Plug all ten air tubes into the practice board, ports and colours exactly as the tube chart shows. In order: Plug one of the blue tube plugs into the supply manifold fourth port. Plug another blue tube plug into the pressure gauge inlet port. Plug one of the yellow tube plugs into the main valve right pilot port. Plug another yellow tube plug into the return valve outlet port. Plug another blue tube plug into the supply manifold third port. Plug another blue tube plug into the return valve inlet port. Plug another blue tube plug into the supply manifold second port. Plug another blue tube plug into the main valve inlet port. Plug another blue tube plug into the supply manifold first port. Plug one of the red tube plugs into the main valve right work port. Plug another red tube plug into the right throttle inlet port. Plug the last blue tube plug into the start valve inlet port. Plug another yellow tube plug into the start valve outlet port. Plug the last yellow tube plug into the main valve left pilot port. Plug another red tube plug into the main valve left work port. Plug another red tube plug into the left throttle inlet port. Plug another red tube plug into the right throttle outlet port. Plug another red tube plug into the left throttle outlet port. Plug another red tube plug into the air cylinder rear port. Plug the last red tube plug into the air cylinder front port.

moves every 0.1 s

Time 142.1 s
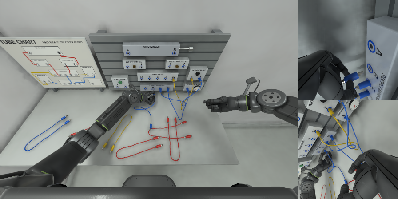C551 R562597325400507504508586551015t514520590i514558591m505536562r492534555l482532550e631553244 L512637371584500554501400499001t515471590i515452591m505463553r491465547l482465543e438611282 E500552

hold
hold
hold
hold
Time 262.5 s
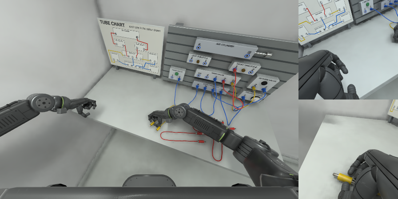C551 R507653326461584463431500572007t514526590i515554591m506537562r492534556l482533550e593605274 L430622327534593486460500408014t514479590i514441591m505463562r492466556l482467551e375565246 E500552

hold
Ri501495500
Rt501502500i501495500
Rt500499500i500499499
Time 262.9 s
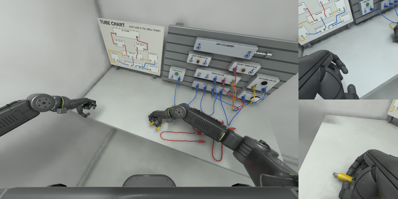C551 R507652326461584463431500572003t514527591i515549592m506537562r492534556l482533550e593605274 L430622327534593486460500408014t514479590i514441591m505463562r492466556l482467551e375565246 E500552

Rt501505497i501494496m500500499r500500498l500500499
Rt501511494i502490493m500500497l500500498
Rt502513493i503488493r500500497l501500498
Rt502513494i503487493m500500497l501500498
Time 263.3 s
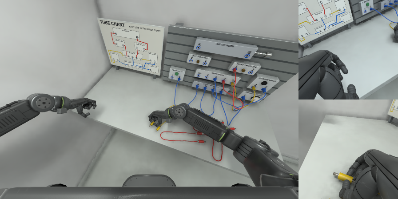C551 R507652326461584463431500572002t515528589i515548591m506537559r492534553l482533548e593605274 L430622327534593486460500408014t514479590i514441591m505463562r492466556l482467551e375565246 E500552

R501498499t502514494m500500497r500500498l501500498
R501494499t502513494r500500498l500500498
R501488499t501509496i502492495m500500497r500500498l500500498
R501482500t500506498i501494497r500500498l500500498
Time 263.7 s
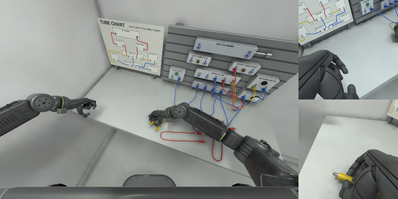C551 R507650326461584463431500572002t515528590i516548591m506537556r492533551l482533545e594605274 L430622327534593486460500408014t514479590i514441591m505463562r492466556l482467551e375565246 E500552

R501481500m500500498r500500498
R501486500m500500498r500500498l500501498
Rt501506497r500501498
hold
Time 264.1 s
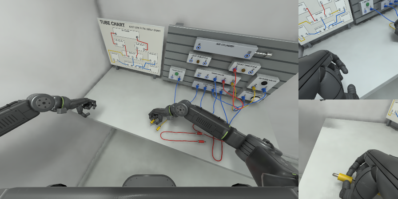C551 R507646326461585463431500572002t514528590i515548591m506537554r492534548l482534543e595604275 L430622327534593486460500408014t514479590i514441591m505463562r492466556l482467551e375565246 E500552

Rt501507497i501493497m500501499l500501499
Ri501493496r500501499
R501499499t502509496i502492496
R501491500495507499500i502491496
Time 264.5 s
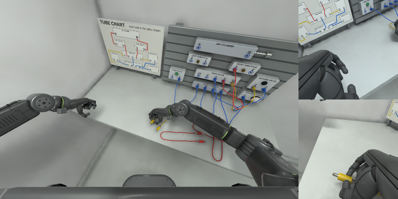C551 R507646326461584463431500573002t514528590i516548592m506538553r492535547l482535543e595604275 L430622327534593486460500408014t514479590i514441591m505463562r492466556l482467551e375565246 E500552

R502482501488516499500r499501500
R504474504483524499500t501510496i501491495
R505472507481528499500t501511494i501489493
R507472511481530499500t501513493i501488492
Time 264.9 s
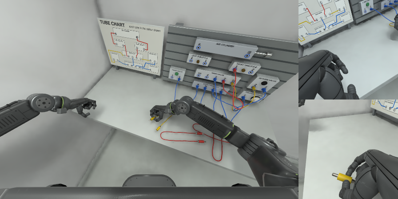C551 R508639327453578459451516586002t514528590i516548592m506538553r491536547l482535543e596602275 L430622327534593486460500408014t514479590i514441591m505463562r492466556l482467551e375565246 E500552

R508474513481531500500t502514492i502487491
R509476516481531500500t502515492i503486491
R510478518482532501500
R511480521483532502500
